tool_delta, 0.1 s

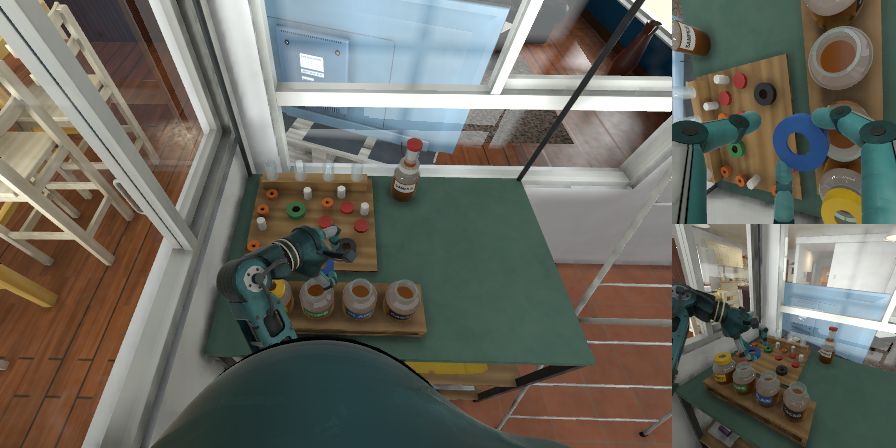R -24 617 341, 32 87 37, -58 49 -65, 60, tips 0 -34 150, 34 20 152, -36 21 152. Base. Head -8 55. Camera 819, 0 82 57, 100 0 0

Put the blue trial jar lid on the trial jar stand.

R552505490500507509485t500500500i491495498m510494498 B500500500 E501500
